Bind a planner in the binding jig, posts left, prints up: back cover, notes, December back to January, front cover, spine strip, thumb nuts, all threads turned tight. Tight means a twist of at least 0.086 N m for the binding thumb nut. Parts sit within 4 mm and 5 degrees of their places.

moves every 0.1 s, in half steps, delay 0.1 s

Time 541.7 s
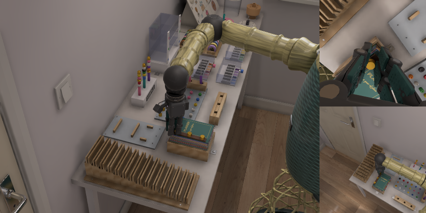C540 R516745510499600500496500600017e563699621

R505504511500606498500e508504508
R506504509500604498500e508504510
R508504508500602500500e508506508
R510504506500602500500e508504508
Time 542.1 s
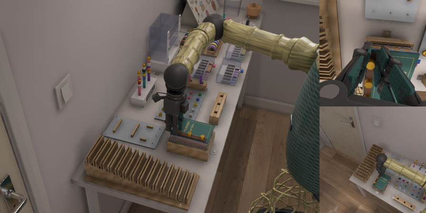C540 R517745512499600500567501574017e564700623

R509504504500598500500e505502505
R509504502500586500500e502500502
R506504501500568498500e503504503
R504504499500538498500
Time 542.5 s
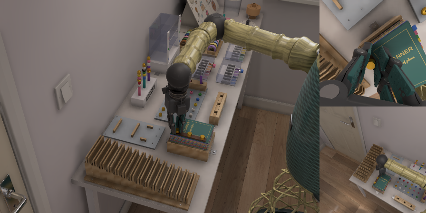C540 R519745514499600500599501516017e565700624

R500504500500514500500
hold
hold
R498504498500500500510
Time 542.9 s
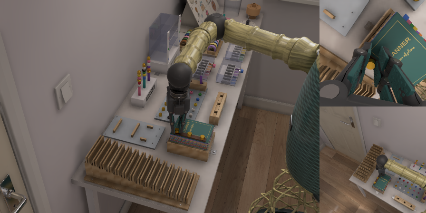C540 R519745514499600499600501505017e566700625

R500504498500500500507
R500502500
hold
R500498498500494500500
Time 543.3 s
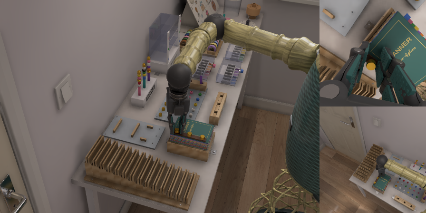C540 R519746514499600499600501505024e566700625

R501498494500468500500e497500497
R500498492502440500500e495504495
R502498489500416500500e492498490
R502500489500402500500e495500495
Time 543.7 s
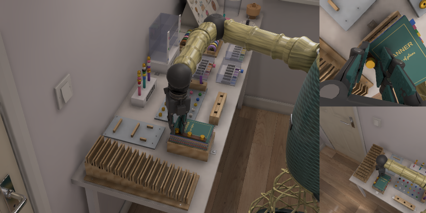C540 R519746512500600500594500535024e564700623

R500498492500396502500e494498493
R502496491500396502500e494496493
R502498491500396500500e494500493
R499498496500394500500e497496497
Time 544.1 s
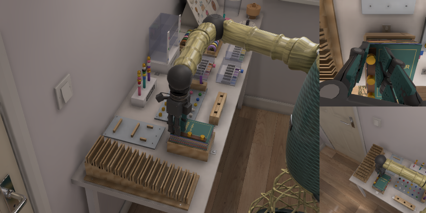C540 R520745511499600500543500590024e563700622

R500502500500396500500e500500498
R502500500500396500500e500498500
R500500500500394500500e500498500
R500500500500394500500e500500500
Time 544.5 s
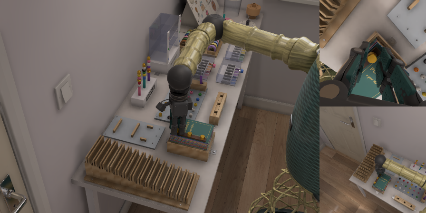C540 R519745510500600500466500594024e563699622

R500498498500396500500e500500502
R502500498500396500500e500502502
R500500500500394500500e500498500
R500500500500394502500e500496500
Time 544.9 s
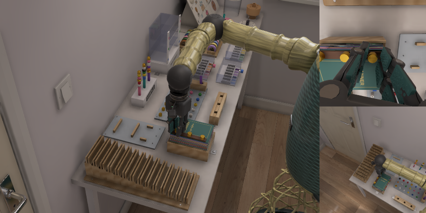C540 R519745510500600500410500543024e563699622

R500500500500396502500e500496500
R502500500500396500500e500502498
R500498498500396500500e500502500
R500500498500396500500e500498502
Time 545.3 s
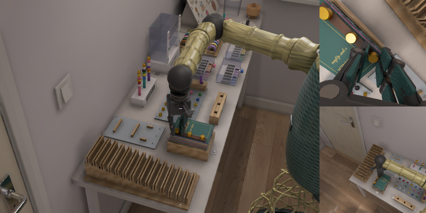C540 R519745510500600500406500467024e563699622

R500500500500396500500e500500500
R500498500500394500500e500500500
R500500500500394500500e500498500
R500500500500394500500e500498500
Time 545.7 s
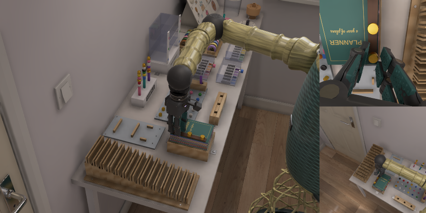C540 R519745510500600500457500410024e563699622

R500500500500396500500e500498500
R500500500500396500500e500498500
R500500498498396500500e503500503
R502498498498396500500e500502502
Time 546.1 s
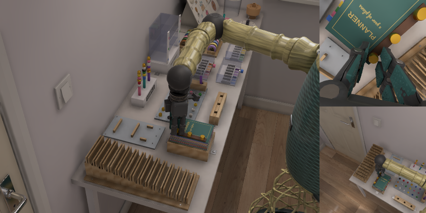C540 R519745510500600500533500406024e563699622

R502500500500406502500
R500502500500420500476e500500500
R498496500500450500500
R502500498500478500500
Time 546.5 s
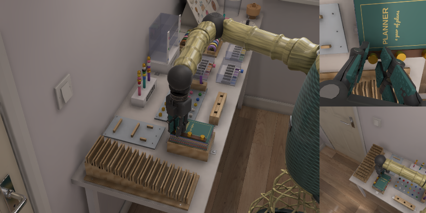C540 R519745510500600499583500444019e563698622

R500500500
R500500500500502500500
R500502500500522500500e500508498
R500502500500550500500
